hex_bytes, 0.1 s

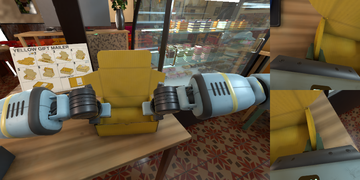R 80 370 354, -5 82 56, 100 0 9, 9. L -154 367 333, -6 83 55, 100 0 9, 9. Base. Camera 406, 0 56 83, 100 0 0

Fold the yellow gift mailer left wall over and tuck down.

800800800800800800ED7800800800800800800EC781A8A27D3
